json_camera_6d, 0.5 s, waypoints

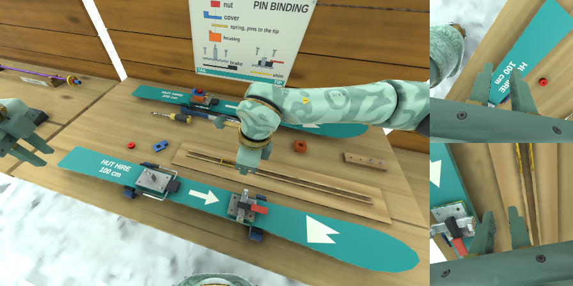R 83 66 454, 0 62 79, 30 -75 59, 20. L -402 29 377, -1 62 79, -10 -78 61, 24. Base. Head 0 49. Camera 503, 0 -62 -78
{"right": {"position": [0.083, 0.066, 0.454], "rotation": [-0.953, -0.240, 0.183, 0.302, -0.748, 0.591], "gripper": 0.020}, "left": {"position": [-0.402, 0.029, 0.377], "rotation": [-0.995, 0.076, -0.068, -0.101, -0.784, 0.612], "gripper": 0.024}, "base": [0.000, 0.000, 0.000], "head": [0.001, 0.850]}

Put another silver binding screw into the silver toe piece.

{"right": {"position": [0.283, 0.056, 0.491], "rotation": [-0.953, -0.232, 0.194, 0.302, -0.744, 0.596], "gripper": 0.020}, "left": {"position": [-0.403, 0.030, 0.378], "rotation": [-0.995, 0.075, -0.070, -0.103, -0.784, 0.613], "gripper": 0.024}, "base": [0.000, 0.000, 0.000], "head": [0.001, 0.850]}
